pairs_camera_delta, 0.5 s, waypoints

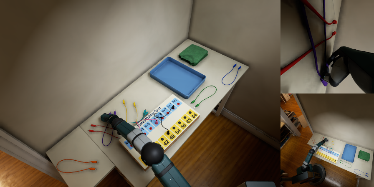R -216 153 1289, 13 -19 97, -99 -4 13, 2, tips 17 34 105, 19 58 107, 7 44 69. Base. Camera 1098, -8 -61 -79

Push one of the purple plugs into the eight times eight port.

position x=-1 y=-5 z=-7 rotation rx=-0.3 ry=+0.0 rz=+0.0 grip=-2 thumb thumb_x=+3 thumb_y=+17 thumb_z=-9 index index_x=+3 index_y=-15 index_z=-10 middle middle_x=+0 middle_y=+1 middle_z=-5 | base forward=+0 left=+0 turn_left=+0.0
